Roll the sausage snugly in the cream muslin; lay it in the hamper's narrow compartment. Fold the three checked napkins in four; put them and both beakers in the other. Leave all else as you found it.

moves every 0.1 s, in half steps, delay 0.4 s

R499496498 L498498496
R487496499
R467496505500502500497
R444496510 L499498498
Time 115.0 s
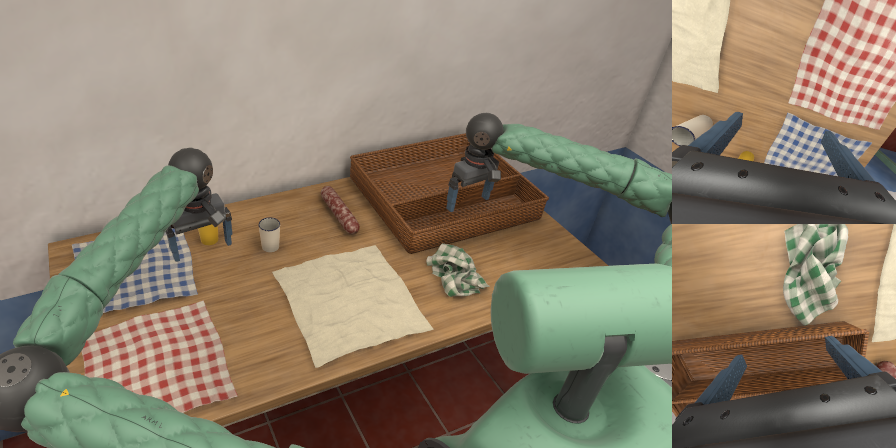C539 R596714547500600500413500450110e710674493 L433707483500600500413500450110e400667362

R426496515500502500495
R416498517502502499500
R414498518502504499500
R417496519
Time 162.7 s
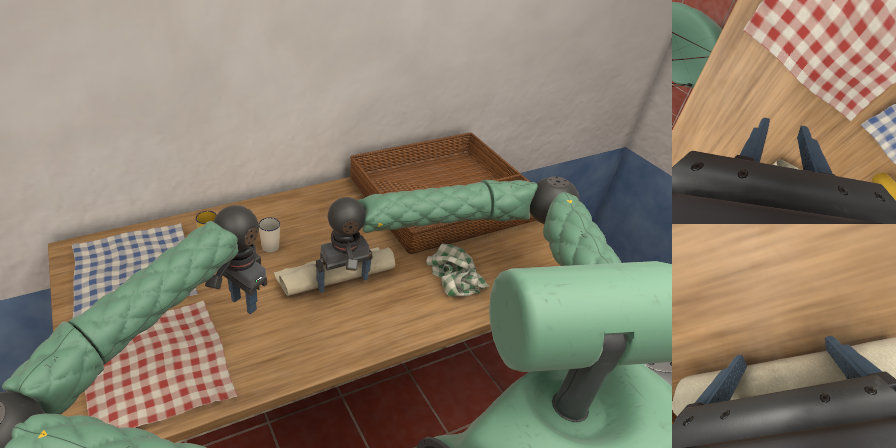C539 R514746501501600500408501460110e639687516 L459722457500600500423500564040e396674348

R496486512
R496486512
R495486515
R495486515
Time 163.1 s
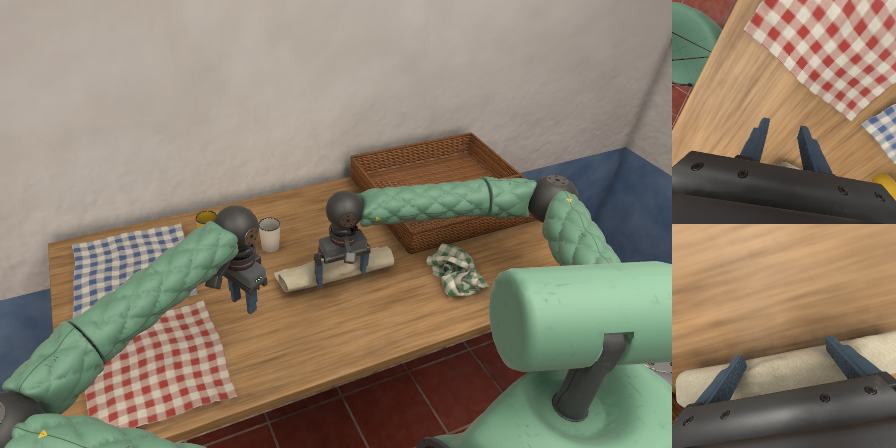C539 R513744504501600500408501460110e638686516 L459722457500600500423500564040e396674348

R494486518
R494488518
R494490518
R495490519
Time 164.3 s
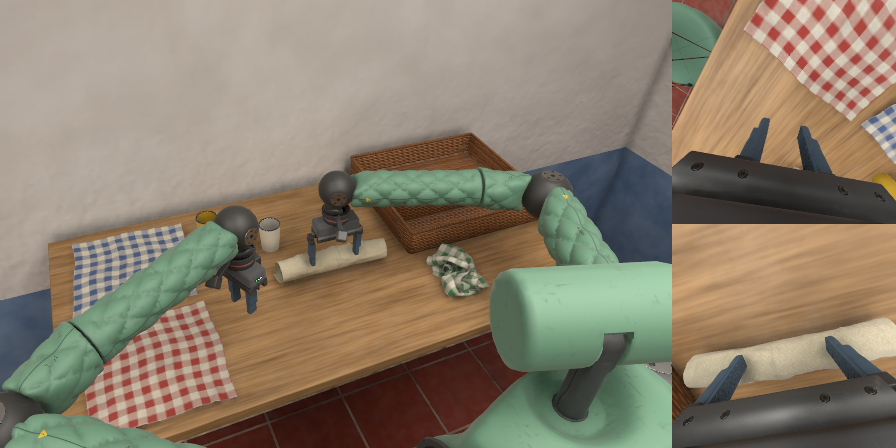C539 R508738516500600500408500460110e634683516 L459722457500600500423500564040e396674348

R492502523
R492500523
R493500520
R496500512
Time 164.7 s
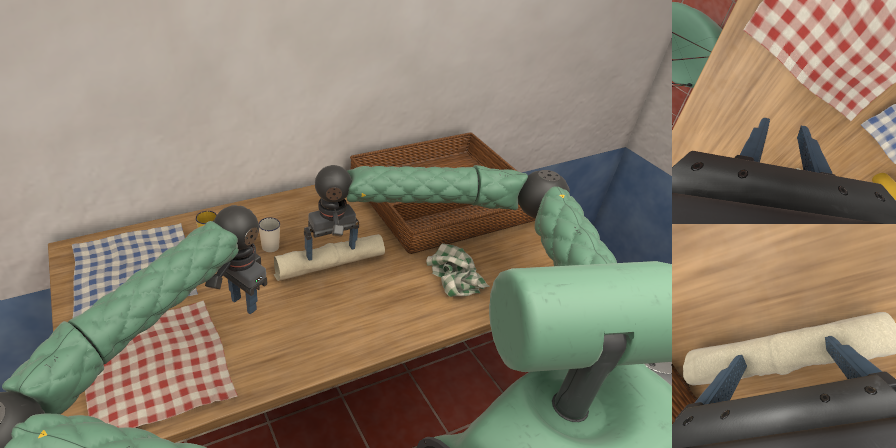C539 R505738521500600500408500460110e632683517 L459722457500600500423500564040e396674348

hold
hold
R502498499
R502492499
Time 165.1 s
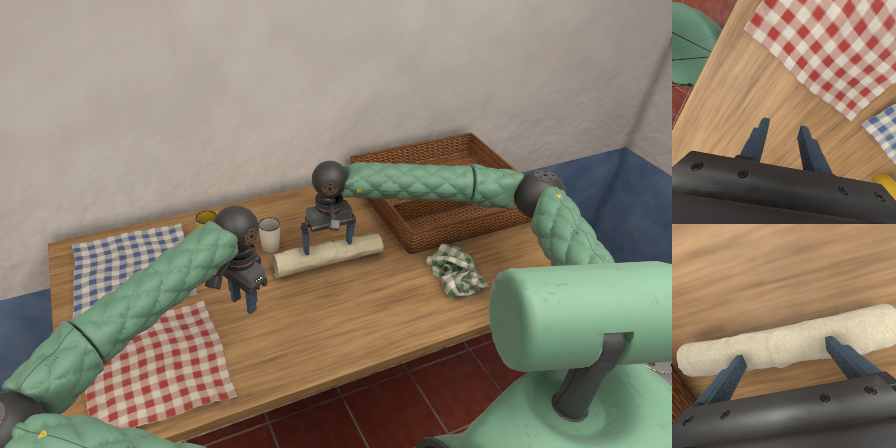C539 R504738525500600500408500460110e630683516 L459722457500600500423500564040e396674348

R502486499
R504482498501502502497
R503482497501508502500
R505484496500516500500
R505482496500526500500e489492500
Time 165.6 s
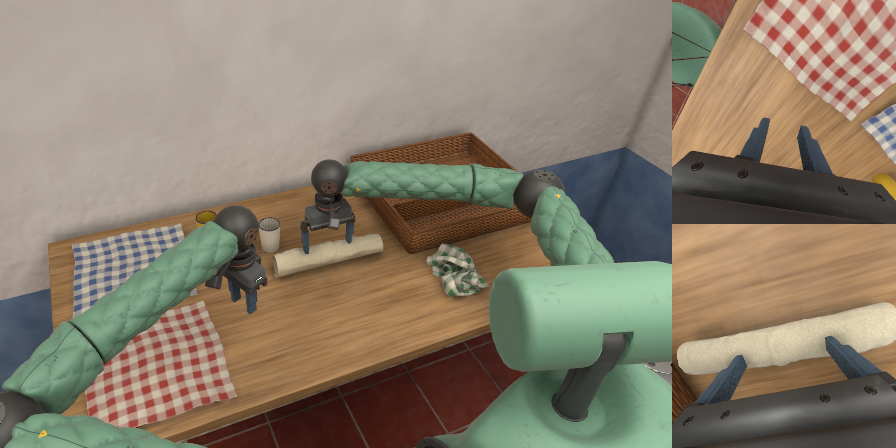C539 R503737526501600500408501460110e630682516 L459722457500600500423500564040e396674348

R503480497500532500500
R503478497500536500500
R503482497500536500497
R505488496500536500500
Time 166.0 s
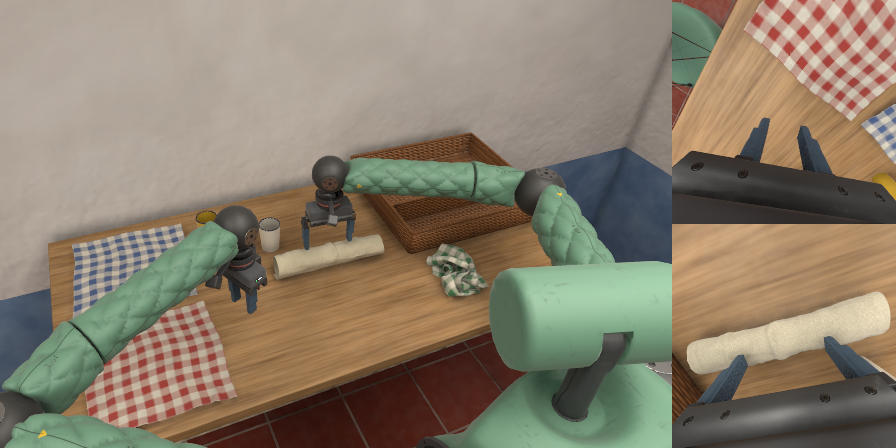C539 R504734525500600500404500471107e630680517 L459722457500600500423500564040e396675348

R503494497500536500500
R504496498500536500500
R504498498500536500497
R504498498501536502500
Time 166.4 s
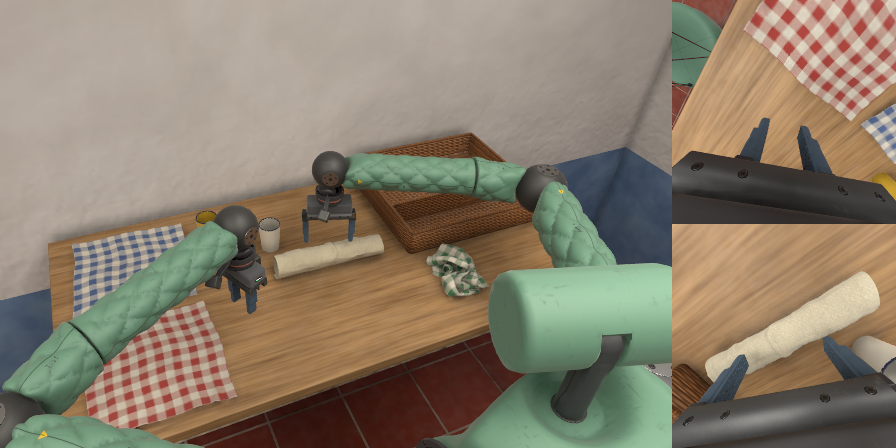C539 R504731524501600500400501497104e630679517 L459722457500600500423500564040e396675348

R503498497501536502500
R503496497500536500500
R504496498500536500497
R502498499500536500500
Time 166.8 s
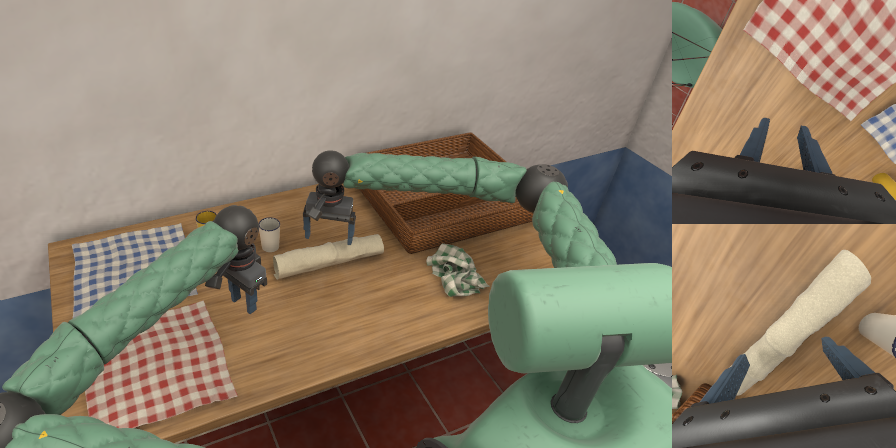C539 R504731524500600500403500525101e631679517 L459722457500600500423500564040e396675348

R504500498500534500500
R504500498500536500500
R504498498500536500500
R502498499500536500500
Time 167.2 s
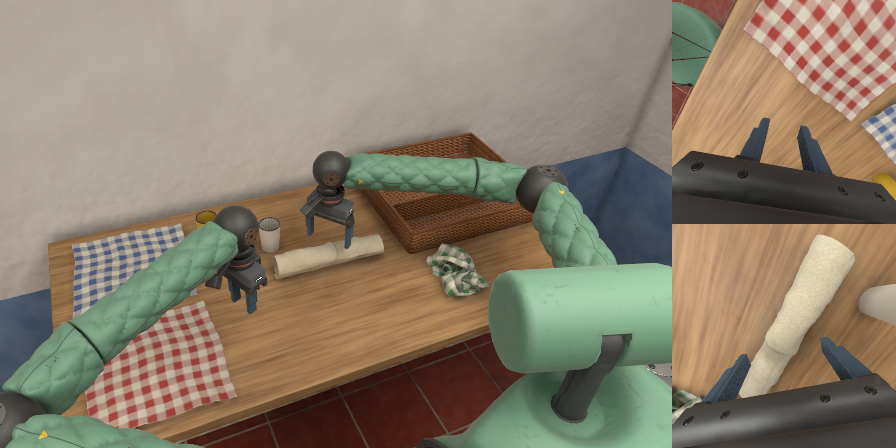C539 R504730524500600500413500549098e631679517 L459722457500600500423500564040e396675348

R502498499500536500496
R504500498501534502500
R503500497501534502496
R504500498500532500500
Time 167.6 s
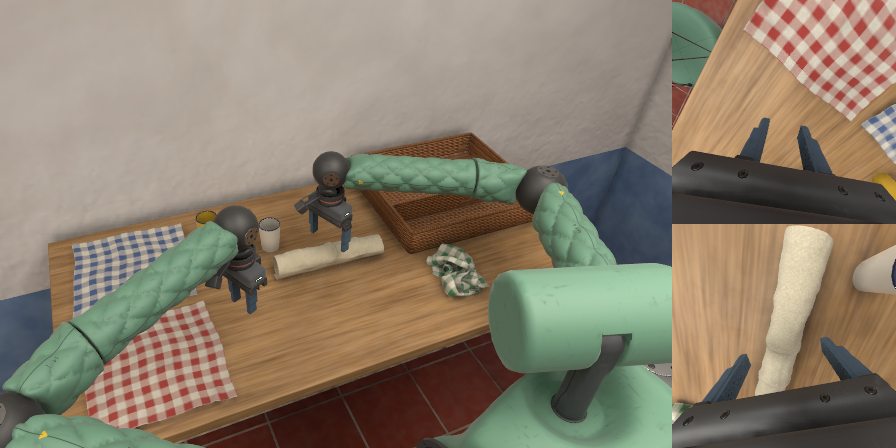C539 R504731524501600500430500571098e631680517 L459722457500600500423500564040e396675348

R502500499500528500500
R502500499500524500500
R502498499500516500500
R502498499500508500500
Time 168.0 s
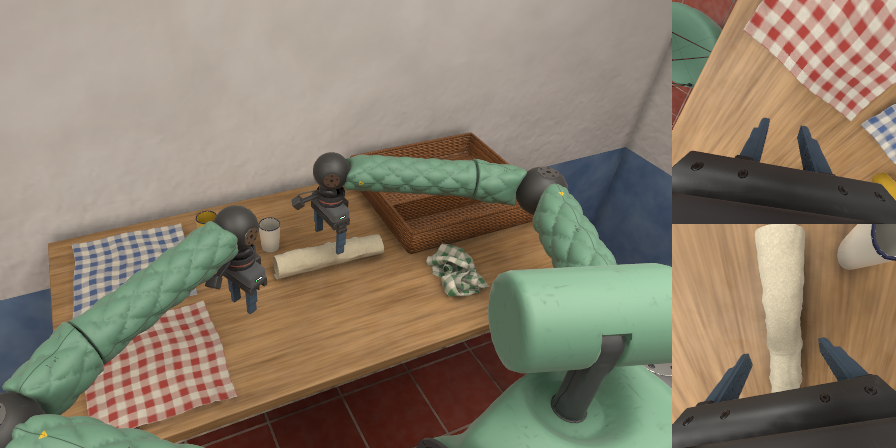C539 R504731524500600500450500586093e631680517 L459722457500600500423500564040e396675348

hold
hold
R504496498
hold
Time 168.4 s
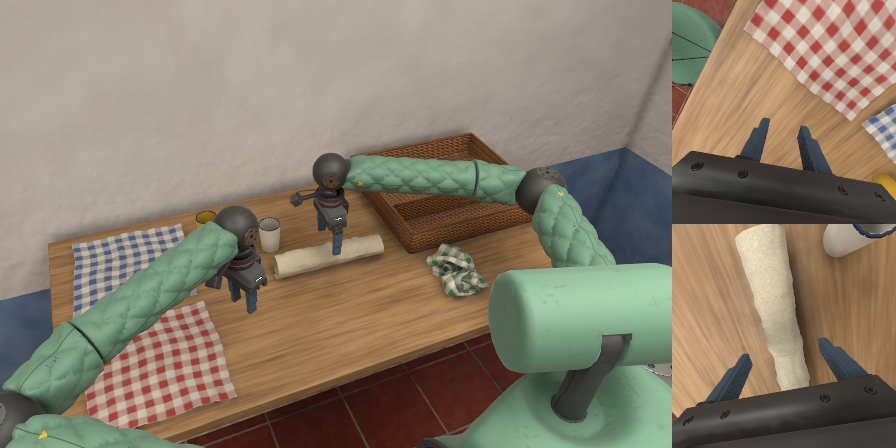C539 R504732524501600500461500592093e631681517 L459722457500600500423500564040e396675348

hold
R502510499498500501497
R504524498498500501494e491512499
R506536498e493520499
R504542498503500501497e493524499
R504546498
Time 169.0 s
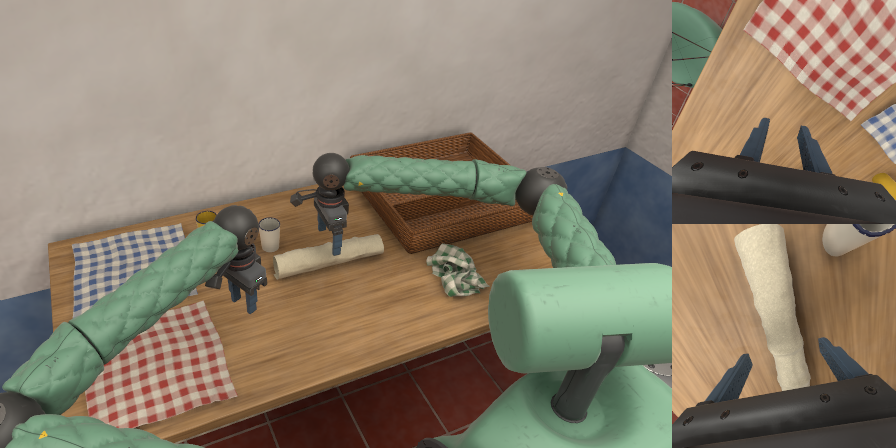C539 R504733524501600500461500592093e631681517 L459722457500600500423500564040e396675348

R505542496500500500500
R503528497
R504520498
R504510498
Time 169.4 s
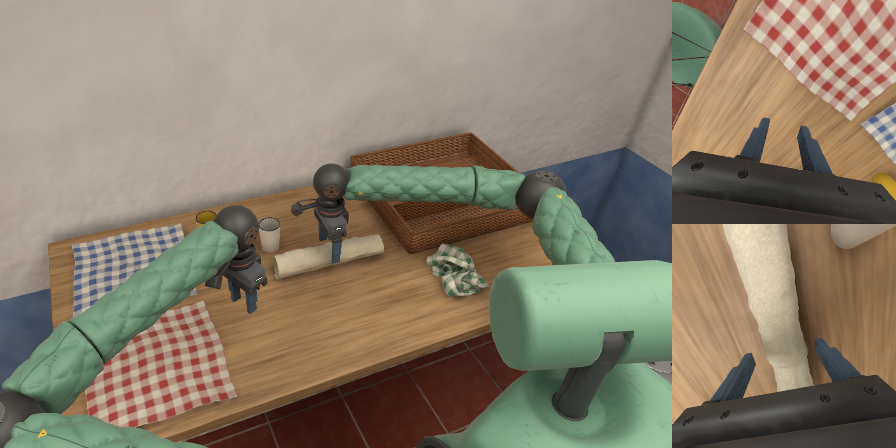C539 R505742524500600500461500592084e631685516 L459722457500600500423500564040e396675348

R504502498500500500497
hold
hold
hold
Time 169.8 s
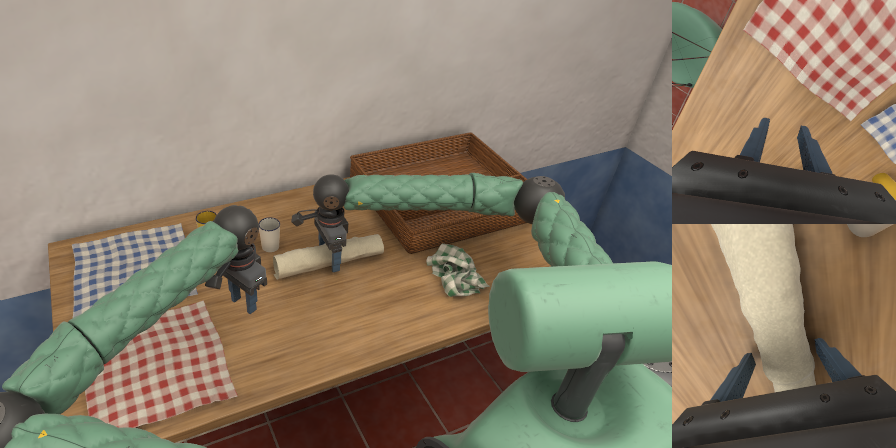C539 R505747523501600500461500592084e631687516 L459722457500600500423500564040e396675348

hold
hold
R502496499501500502497
hold
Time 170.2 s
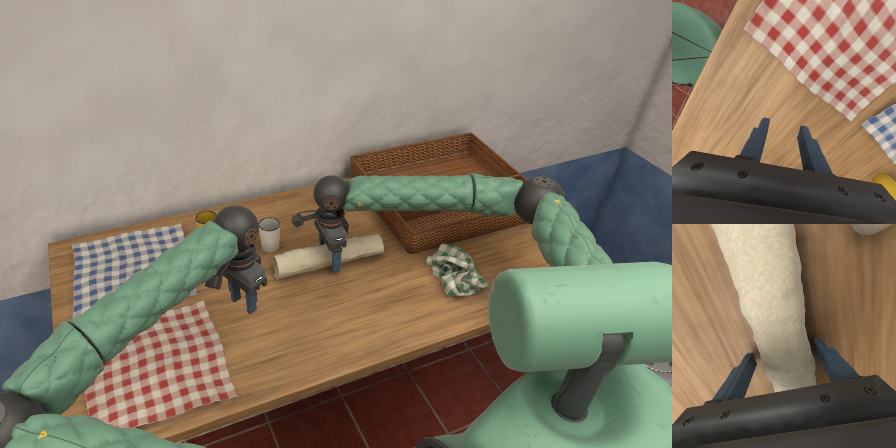C539 R505747523501600500461500592081e631687516 L459722457500600500423500564040e396675348

R502498499500500500497
hold
R502498499500500500497
hold
R502496499500500500497
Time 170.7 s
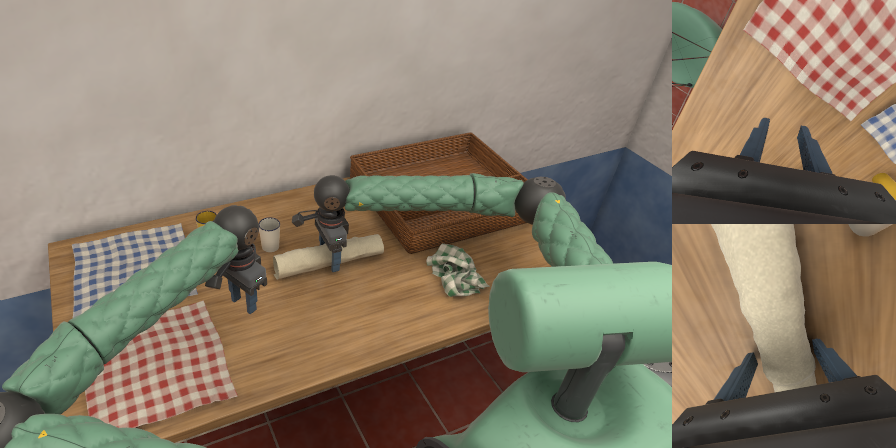C539 R505747523500600500461500592075e631687516 L459722457500600500423500564040e396675348

hold
R504496498500500500497
hold
R503498501500500500497
